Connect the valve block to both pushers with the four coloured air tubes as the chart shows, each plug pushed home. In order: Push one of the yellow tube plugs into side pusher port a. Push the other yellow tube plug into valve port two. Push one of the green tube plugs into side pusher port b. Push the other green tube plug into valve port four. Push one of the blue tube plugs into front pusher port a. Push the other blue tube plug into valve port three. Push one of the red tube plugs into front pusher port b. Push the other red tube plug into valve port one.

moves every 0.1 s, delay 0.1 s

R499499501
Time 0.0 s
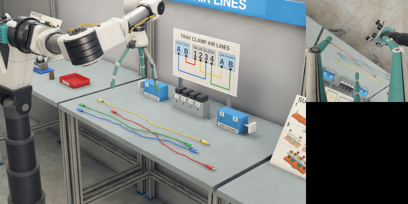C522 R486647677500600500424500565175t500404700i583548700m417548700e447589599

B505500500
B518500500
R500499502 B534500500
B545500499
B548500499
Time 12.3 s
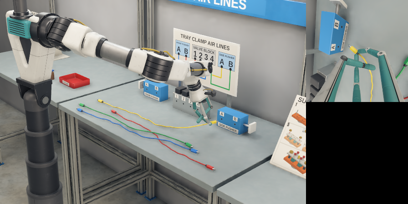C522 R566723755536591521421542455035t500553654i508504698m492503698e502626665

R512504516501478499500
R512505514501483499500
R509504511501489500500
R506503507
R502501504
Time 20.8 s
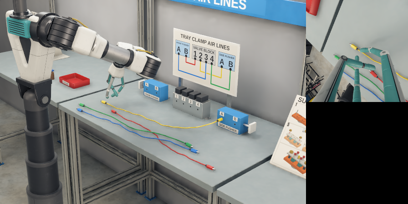C522 R439725842470591529565542436046t500553654i516509699m485509700e491649738

R489511506
R495506502
R498503500
hold
hold
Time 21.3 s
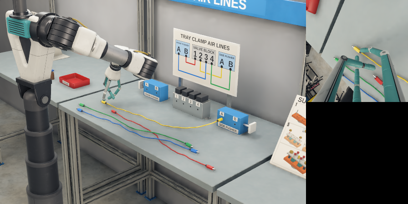C522 R437728844470591529565542437046t500553654i516509699m485509700e489651740

hold
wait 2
R499505501
R499510501
R498515501
R498515500
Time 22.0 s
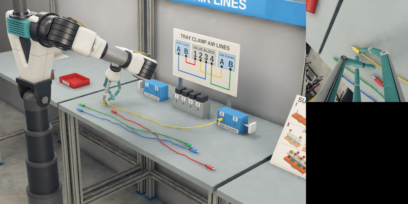C522 R437731844470591529565542437046t500553654i516509699m485509700e488652740

R498513500
R498511500
hold
hold
R499502500i500500501m499502500
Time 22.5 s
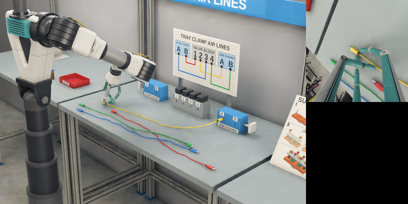C522 R437734844470591529565542437045t500553654i515508699m485507699e487654740

Ri500501502m499503501
Ri500501503m499505501
Ri501503503m499506502
Ri489495500m512497500
Ri481491493m519491493
Ri484492493m516492493
Ri488498495m508499496
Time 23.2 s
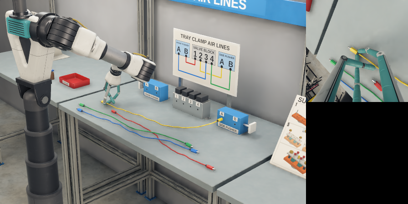C522 R437735844470591529565542437034t500553654i508501699m491503698e487654740

Ri488501496m509501497
Ri489501497
hold
hold
hold
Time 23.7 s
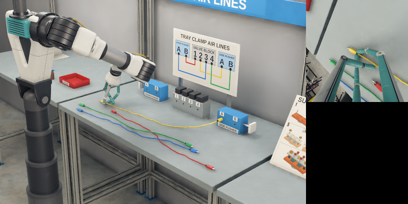C522 R437735844470591529565542437034t500553654i507502698m490504697e487654740

hold
R500491499
R503482497500501500500
R510473494500506500500
R517469489500511500500
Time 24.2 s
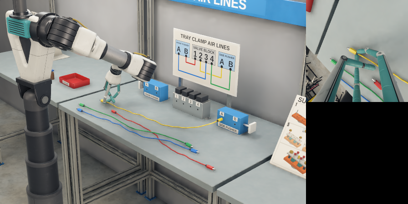C522 R438731844470591530564542436034t500553654i507502698m490504698e489652739

R527469484500517500500
R534470480500521500500
R539475478500524500500
R540479477500525501500
R540484478500526500500
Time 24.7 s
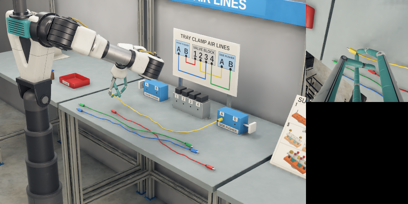C522 R452721837479591537544542421034t500553654i507502698m491505698e497647727

R539487478499526500500
R538490479499526500500
R537491480499526500500
R537493480500526500500
R537494481500526499500
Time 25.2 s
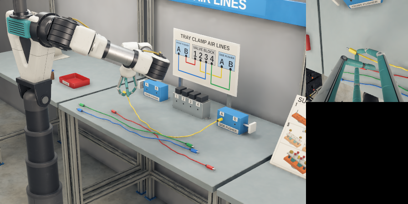C522 R468717829493591542514542410034t500553654i507502698m490505698e502644715

R537495481500526499500
R536496482500525499500
R537498482500525500500
R537498482500526500500
R538499482500526500500
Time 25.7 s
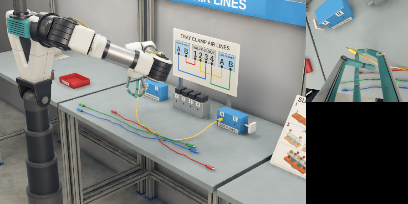C522 R484716822507591542483542411034t500553654i507502698m490505698e503642707

R538500482499526499500
R539501483499526499500
R540501483499526499500
R541503483500526499500e502496490
R543504484500526499500
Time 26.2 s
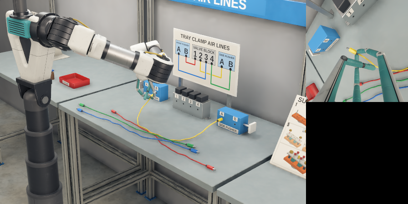C522 R501717815521591536454542422034t500553654i507502698m490505698e504641702

R545506484500526499500
R547508485500526500500
R547512487500524500500
R545514490500521499500
R538516495500515499500
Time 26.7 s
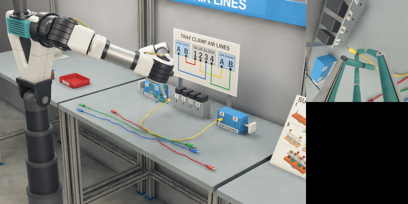C522 R520721809532591527431542441034t500553654i507502698m490505698e504641701

R530515500500509499500
R520512502
R511507502
R504504502
R501501501
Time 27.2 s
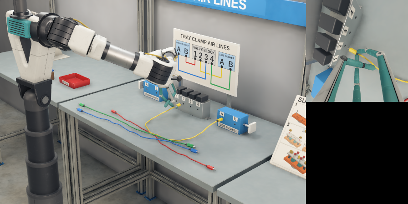C522 R529726809534591524426542447034t500553654i507502698m490505698e503643703

hold
hold
hold
R501498501498502502500
R502497502496503504500
R503496504496503505500
